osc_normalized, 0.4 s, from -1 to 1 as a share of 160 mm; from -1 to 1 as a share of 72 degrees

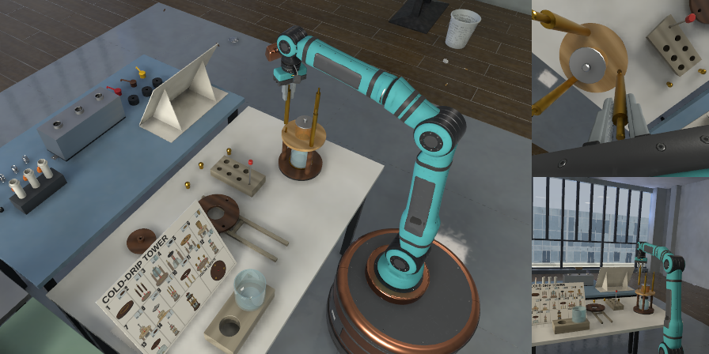R 681 -44 362, 0 0 -100, 49 87 1, 17. Base. Camera 40 1045 1340, 37 -55 -75, -82 -58 2

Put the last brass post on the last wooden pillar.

[-0.004, 0.003, -0.010, 0.000, 0.000, 0.000, 0.87, 0.000, 0.000, 0.000]
